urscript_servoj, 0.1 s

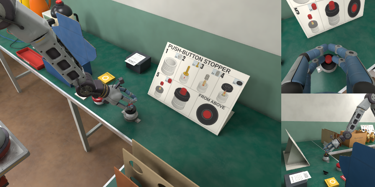R joints 29 30 128 0 -28 90, 839 -294 110, 67 -37 -65, -48 -88 0, 0, tips 18 -6 146, 18 7 146, -18 17 147, -18 -16 146. Torso joints 361. Base. Camera 336 -761 811, 56 46 -69, 64 -77 0
servoj([0.4981, 0.5247, 2.2363, 0.0036, -0.4843, 1.5730])
rq_move(255)
set_thumb([0.018, -0.006, 0.146])
set_index([0.018, 0.007, 0.146])
set_middle([-0.018, 0.017, 0.147])
set_ring([-0.018, -0.016, 0.146])
set_torso([0.361])
set_base([0.000, 0.000, 0.0000])

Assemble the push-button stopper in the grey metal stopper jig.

servoj([0.4973, 0.5328, 2.2393, 0.0047, -0.4955, 1.5726])
rq_move(254)
set_thumb([0.018, -0.003, 0.144])
set_index([0.018, 0.001, 0.145])
set_middle([-0.018, 0.013, 0.145])
set_ring([-0.018, -0.012, 0.145])
